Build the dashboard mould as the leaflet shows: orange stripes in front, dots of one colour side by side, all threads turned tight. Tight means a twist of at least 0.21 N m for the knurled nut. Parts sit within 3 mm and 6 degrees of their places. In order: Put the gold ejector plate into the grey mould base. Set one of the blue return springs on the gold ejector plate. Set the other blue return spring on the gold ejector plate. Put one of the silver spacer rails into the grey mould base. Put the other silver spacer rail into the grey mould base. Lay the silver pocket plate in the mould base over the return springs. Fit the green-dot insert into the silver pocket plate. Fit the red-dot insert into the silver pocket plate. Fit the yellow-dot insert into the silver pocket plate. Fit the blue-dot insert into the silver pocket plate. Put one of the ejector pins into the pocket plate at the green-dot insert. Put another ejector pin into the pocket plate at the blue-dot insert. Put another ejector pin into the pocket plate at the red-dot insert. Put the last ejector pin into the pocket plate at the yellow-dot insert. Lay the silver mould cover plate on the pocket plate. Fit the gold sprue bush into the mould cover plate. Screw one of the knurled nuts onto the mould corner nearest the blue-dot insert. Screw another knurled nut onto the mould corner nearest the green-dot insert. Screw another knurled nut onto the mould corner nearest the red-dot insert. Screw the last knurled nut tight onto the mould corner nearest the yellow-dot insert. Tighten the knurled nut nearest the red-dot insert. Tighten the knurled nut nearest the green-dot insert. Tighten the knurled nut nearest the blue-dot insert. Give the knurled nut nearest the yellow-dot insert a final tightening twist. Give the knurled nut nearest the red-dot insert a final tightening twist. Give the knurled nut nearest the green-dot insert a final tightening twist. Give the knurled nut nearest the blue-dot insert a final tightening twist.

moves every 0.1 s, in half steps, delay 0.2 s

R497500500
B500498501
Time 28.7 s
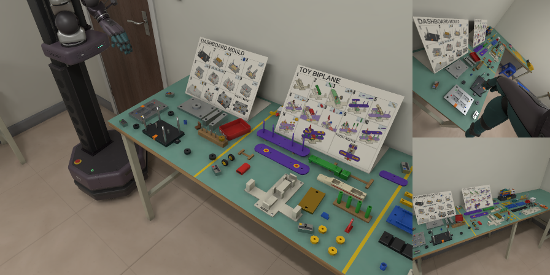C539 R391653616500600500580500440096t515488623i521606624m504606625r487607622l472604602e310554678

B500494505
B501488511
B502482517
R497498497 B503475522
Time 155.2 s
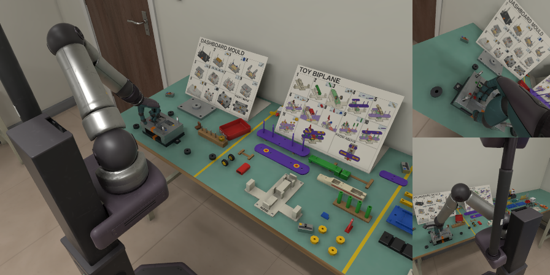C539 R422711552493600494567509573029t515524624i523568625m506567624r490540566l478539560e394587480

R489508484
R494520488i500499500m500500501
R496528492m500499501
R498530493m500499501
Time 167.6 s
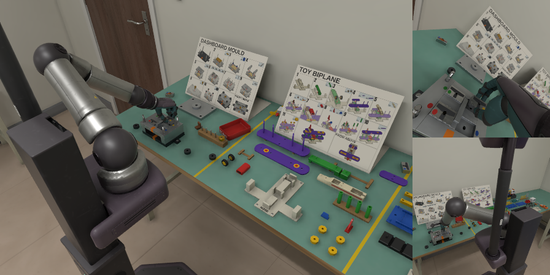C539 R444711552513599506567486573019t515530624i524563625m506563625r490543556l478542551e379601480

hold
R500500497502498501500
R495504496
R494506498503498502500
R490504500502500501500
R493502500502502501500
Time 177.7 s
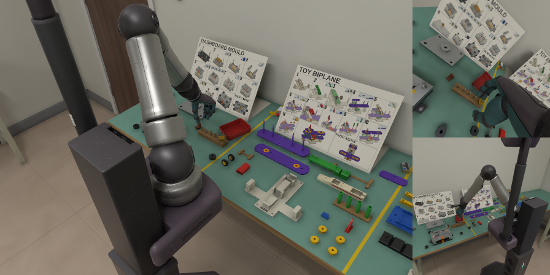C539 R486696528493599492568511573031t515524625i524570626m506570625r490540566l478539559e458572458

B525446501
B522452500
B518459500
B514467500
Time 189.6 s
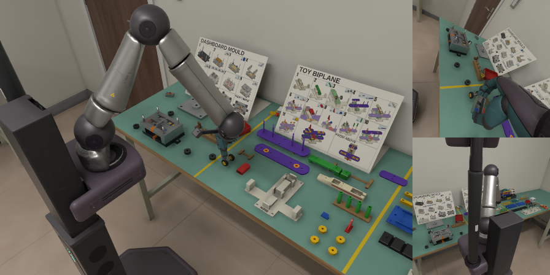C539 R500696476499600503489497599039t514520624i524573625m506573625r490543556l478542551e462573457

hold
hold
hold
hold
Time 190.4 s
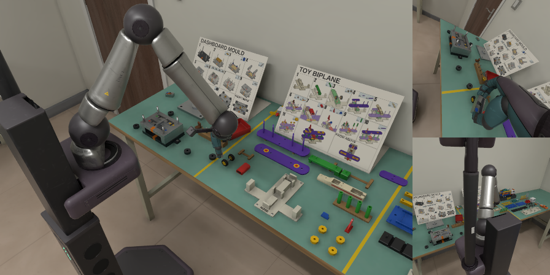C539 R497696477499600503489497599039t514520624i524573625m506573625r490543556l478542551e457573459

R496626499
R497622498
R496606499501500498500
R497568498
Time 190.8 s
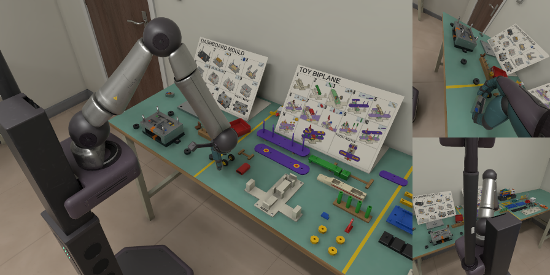C539 R496714478499600503488497599039t514520624i524573625m506573625r490543556l478542551e467582460

R497534498
R498508499
hold
hold
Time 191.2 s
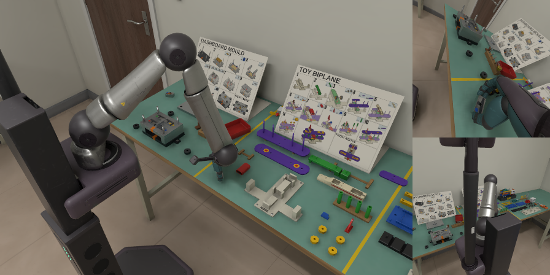C539 R496725477499600504488496599039t514520624i524573625m506573625r490543556l478542551e476592459

hold
Rt504528493
hold
R500498500
hold
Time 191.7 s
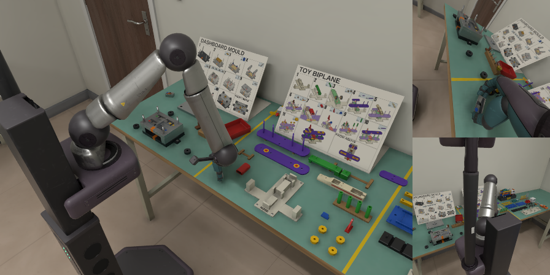C539 R496725478500600504488496599039t515520624i524573625m506573625r490543556l478542551e476593459

hold
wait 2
R498502499
R498508499
R498512499
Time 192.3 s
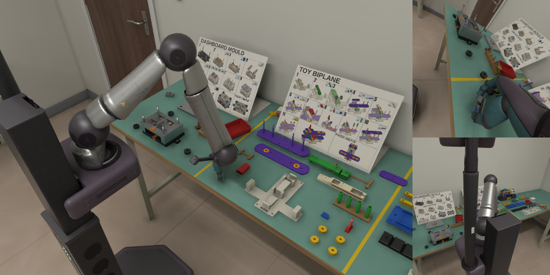C539 R497725478500600504488496599039t515520625i524573625m506573625r490543556l478542551e476593459

R498514499e509512492
R497512498
hold
R498498499
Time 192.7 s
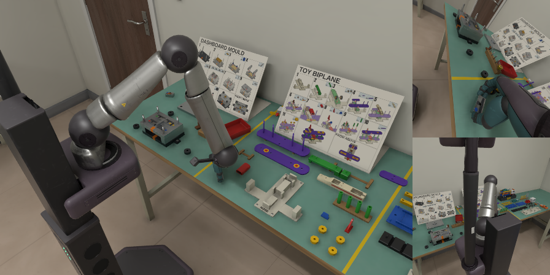C539 R497727478499600504488496599039t515520625i524573625m506573625r490543556l478542551e477594459

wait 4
Rt502528492
Rt501526493i499486497
Rt501513498i500493499m500494499
Rt500499500i500501500m500501500
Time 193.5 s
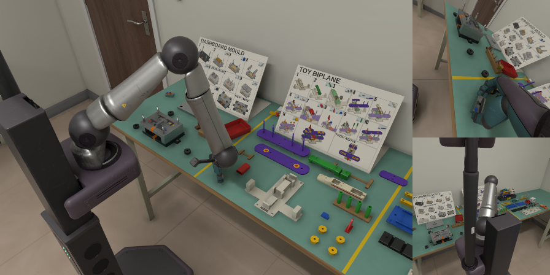C539 R496728478500600504488496599039t515520625i524573625m506573625r490543556l478542551e477594458

R498498499t501498500i500502500m500502500
Rt500496500i499504500m500504500
Rt500491500i500509500m500509500r500498502l500499502
R498498499t500493500i500507500m500506500r500499504l501498503
Rt500496500i500503500r500497505l501498506
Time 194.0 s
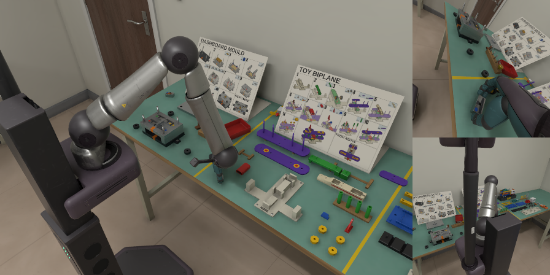C539 R496728478500600504488496599046t515516625i524577626m506577626r490543556l478542551e477594458

Rt500500499r500499506l500500504
R498492499t500501500r500500504l500500503
R498484499r500501503l500500502
R498472499500506500500r500500502
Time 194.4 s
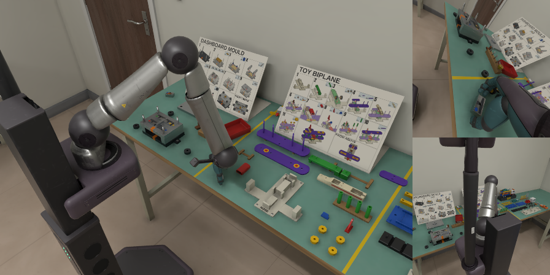C539 R497728478500600504488496599056t515511624i524582626m506582626r490540562l478540557e477594458

R498462499500514500500t500501500i500499500m500498500r500499503l501499502
R498458499500538500500t500510500i500490500m500495500
R499460502500566500500i500493500m500495500r500500501
R499466502500592500500t500504500i500494500m500495500
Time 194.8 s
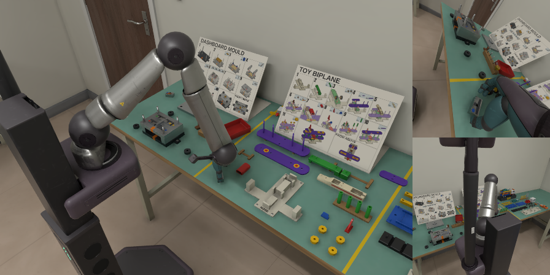C539 R497723477500600504493496600054t515512625i524581626m506581626r490540566l479539559e475591458

R497474500500604500500t500503500i500497500m500494500
R496482499500606500500t500502499i500497499m500499499e465464514
R495490496499606502500t501511498i499493499m500496499r500500498l500500499e464478565
R495492496500604500500t500504499i500497499r500500499l500501500e460490615
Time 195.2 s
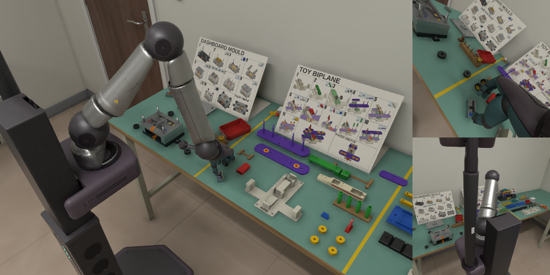C539 R497718478502600504542496590039t515520625i524573626m506574626r490540566l479539560e469583455

R498496496498604499500t501512498i500494499m500492499r500500498l500500498e453498632
R500496497497600498500t499495501i501504501m500500501r500500501l500500501
R501498498497590498500i500504501m500502501
R503498500500574497500
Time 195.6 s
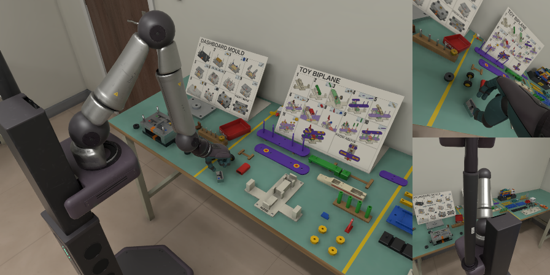C539 R496717478502600503586497550023t516530623i523567624m506569624r490540564l479539558e462580469

R502498501500546497500
hold
hold
R501500498500502500500
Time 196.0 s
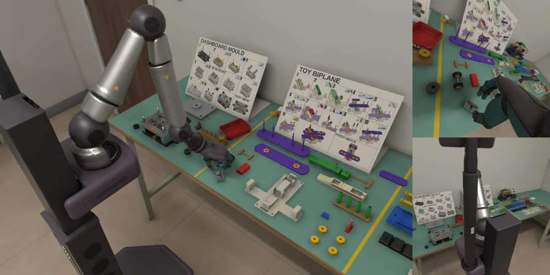C539 R496717478503600501599496514035t515522624i523571626m506572625r490540566l479539560e455581484

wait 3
R498498499
hold
R498510499
R500532500
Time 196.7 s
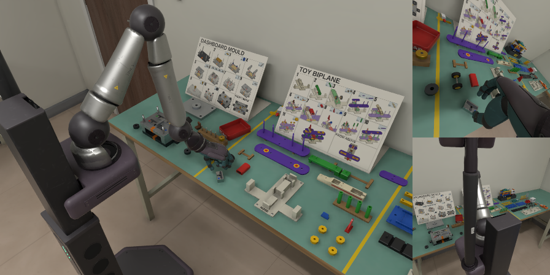C539 R497717478504600501599496512035t515522624i523571626m506572625r490540566l479539560e454581485

R500548500500502500500
R500552500t500502500i500498500m500499500
R498544499t500506500i500495500m500495500
R500534497i500495500
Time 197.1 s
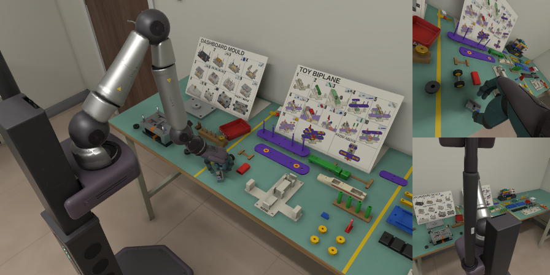C539 R497722478503600500599497511035t515522624i523571626m506572625r490540566l479539560e457585487

R500522497t500505500i500494500m500495500
Rt500504500i500494500m500495500
Rt500504500i500499500m500495500
Rt501500500i500498500m500499500
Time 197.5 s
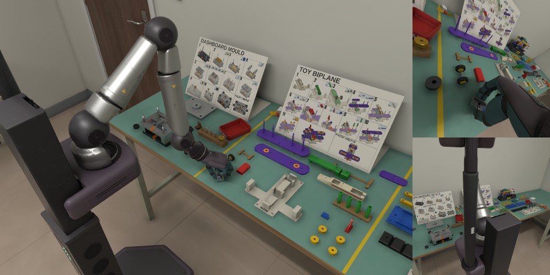C539 R497728478503600501599496511023t515528624i524565626m506566626r490540566l479539560e461592490

Rt501511497i499494498m500496498r500500499l500500499
Rt502521493i499488496m500491496r500500497l501500497
Rt503527490i498486495m499488494
Rr500500497l501501497
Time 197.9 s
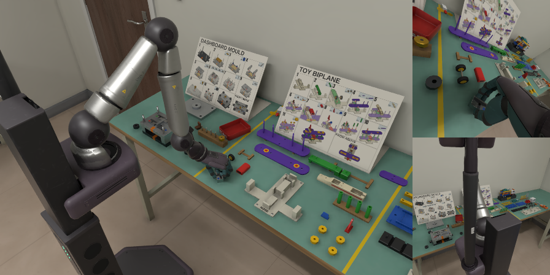C539 R497728478503600501599497511020t515529624i524564626m506564625r490540565l479539559e461592490

Rt503526490i498486495m499487494r500500497l501500497
Rm500488495r500500497l500500498
Rr500500497l500500498
hold
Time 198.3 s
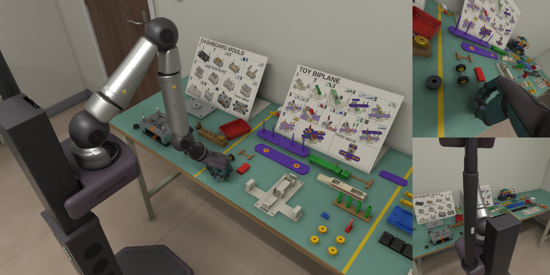C539 R497728478503600501599497511019t515530624i524563625m506564625r490540561l479540555e461592490

R498492499r500501497l500501498
R498464499
R497430500
R490390510498498499500r499501499l500501498
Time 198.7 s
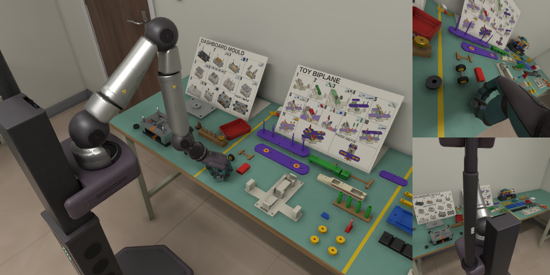C539 R497727478503600501599497511019t515530624i524563625m507564625r491540558l479540553e461592490

R476368522498494499500
R453368550500486497500
R431386571500478497500r500501499
R411418593500470497500
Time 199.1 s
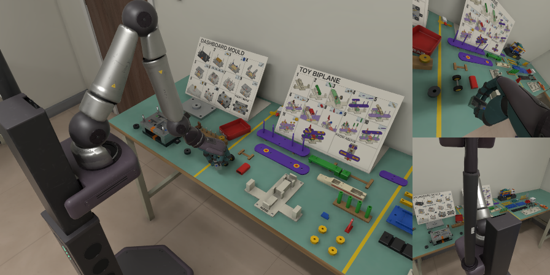C539 R494707482504600500599496514019t515530624i524563625m507564625r490541557l478541551e443572483

R400448605498466496500
R394472613499462494500
R390488615499462494500
R391494614500460493500
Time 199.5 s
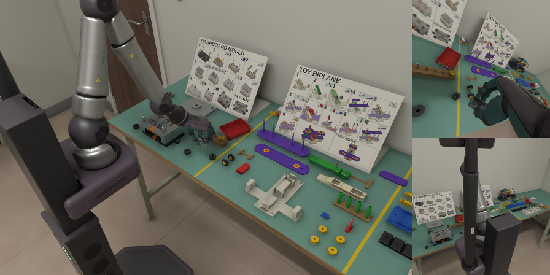C539 R480697496506600500595494529019t515530624i524563625m507564625r490542556l478541551e425564481

R391498614500460493500
R391498614502460494500
R390500615502462494500e423512527
R390504615501464496500e423516530
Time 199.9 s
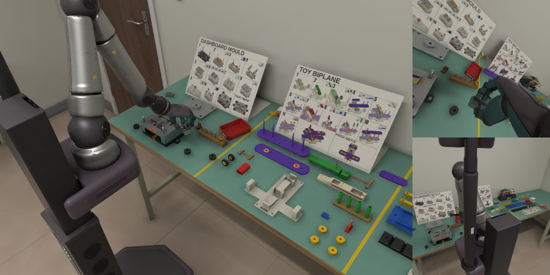C539 R463696516511599502586490550019t515530624i524563625m507564625r490542556l478541551e410564486

R392512612501466496500e427524535
R404528600502470497500e443534547
R422546579502476497500
R452570549
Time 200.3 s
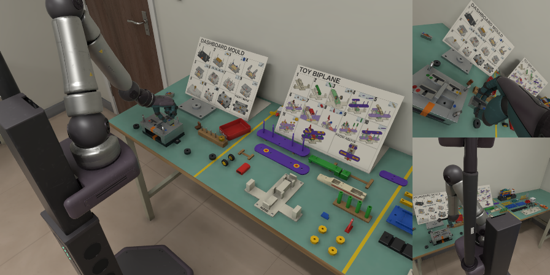C539 R444697535513599504573488567019t515530624i524563625m507564625r490542556l478541551e397566491

R476578522
R492560504502498501500
R500530497
hold
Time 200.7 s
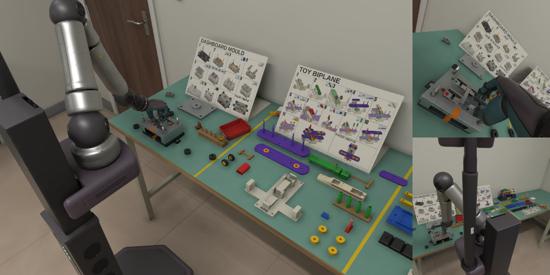C539 R436708544514599506568486572019t515530624i524563625m507564625r490542556l478541551e392575503

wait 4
R500498497
hold
Rt504526490r500501500
R501498496
hold
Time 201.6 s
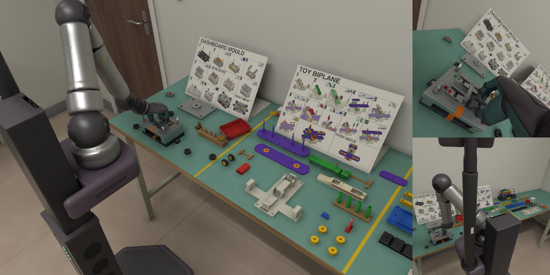C539 R436711544513599506567486573019t515530624i524563625m507564625r490542556l478541551e394579506

hold
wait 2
R498502499500502503500
R496506499502504504500
R492506501
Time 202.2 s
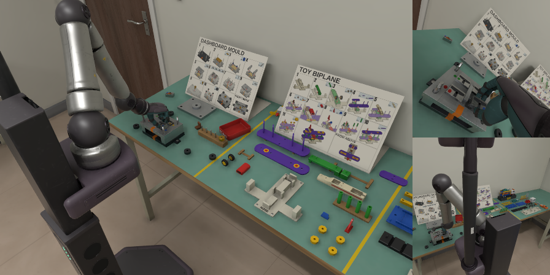C539 R436711544513599506567486573019t515530624i524563625m507564625r490543556l478541551e394579506

R490504500502504501500
R490502500502504501500
R492502497502506501500
R494502495502508501500
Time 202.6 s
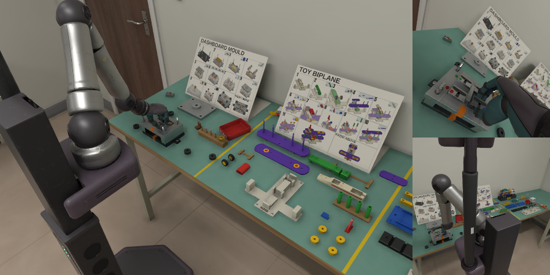C539 R435712544512599507569487571019t515530624i524563625m507564625r490543556l478541551e394579507

R495504494502508504500
R498504493501508508500
R500504493500504513500
R502502497495498516500
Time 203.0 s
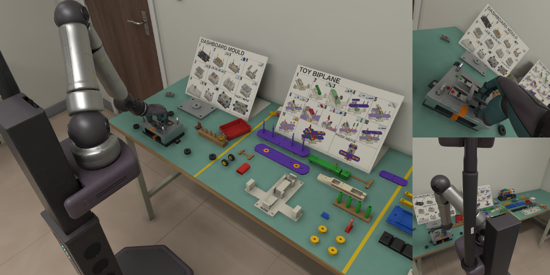C539 R434712544511599507572487568018t514531624i524563625m507564625r490543556l478541551e392580507

R504502498490494517500
R506502499490490513500
R506502499
R504500498498494503500
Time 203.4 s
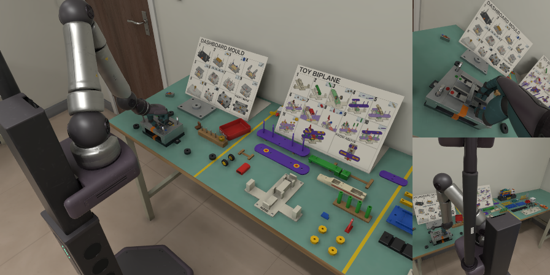C539 R435713544504600506573493568018t514531624i524563625m507565625r490543556l478541551e398578506

hold
hold
hold
R500508497t505530488i497483494m499486495
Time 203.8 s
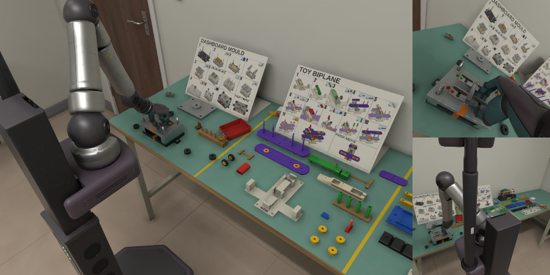C539 R435713544501600503571497571018t515530624i524563625m507564625r490543556l478541551e401577506

R500516497t506536483i496480492m499483493
R500522497t506537483i496479492
R501524496t506537482
R501522496t504537483i497480493m498482492
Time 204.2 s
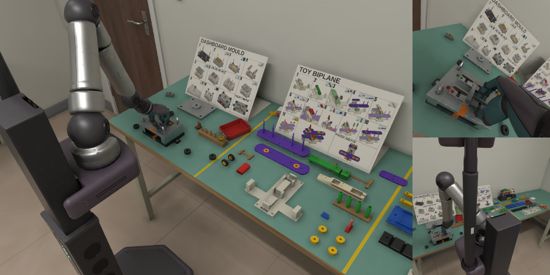C539 R435713544501600504571497571018t515530624i523563625m507563625r490543556l478541551e402578506

Rt503528489i498485495m498486495
R501514496t501510497i500495498m500495498
R501506496t501499500i500501500m501501500
R501502496t500497500i500503500m501503500
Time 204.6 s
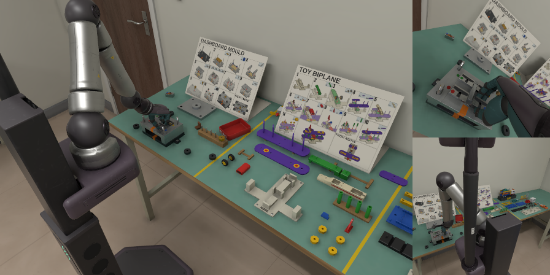C539 R435714544500600504570497571018t515531624i523563625m506564625r490543556l478541551e402578507

R501496496t500495500i500504500m501504500
R501478496t500493501i500505500m500505500r500499502l500500503
R499462494497500500500t500493501r500498506l500499503
R488464486488500509500t500497501i500502500m499501500r500499504l501498506
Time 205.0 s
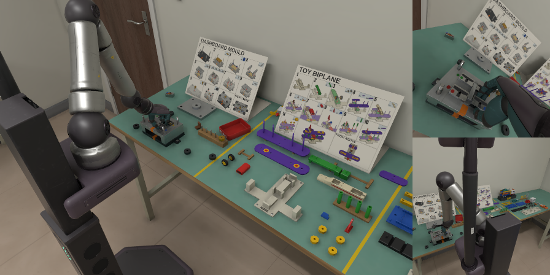C539 R435713544500600503571498571026t515527623i523567625m507568625r490543556l478541551e402578506

R478478476479500515500t499500500l500499503
R479498477481500516500t500501500r500500502l500500503
R486510485t500501500l500500502
R495524494r500500502
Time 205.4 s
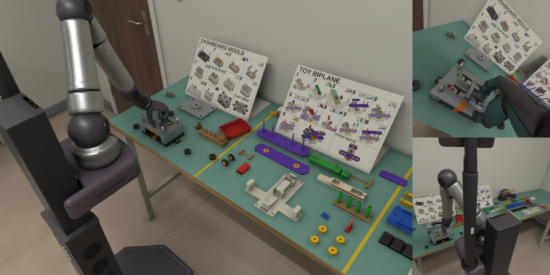C539 R433709542495600496570506571033t515523624i523570625m506570625r490541561l478540556e399573501

R500532497r500500502l500500502
R498540496r500500502
R496540492i501502501r500500502l501500501
R494514491m500503502
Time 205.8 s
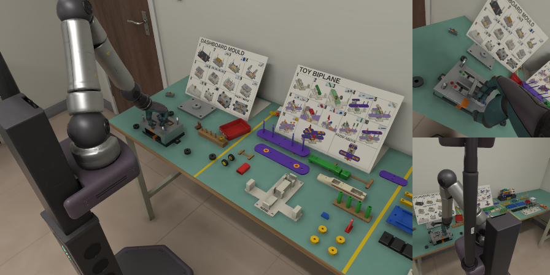C539 R433711541493600494570509570030t515523624i523568624m506568624r490541564l478540559e399573501

R492492487i501506503m500506503r500499501
R489488484i501506503m500506503l500499500
R487494483i501505502m500504503r500499501
R491510486i501501500m500501501
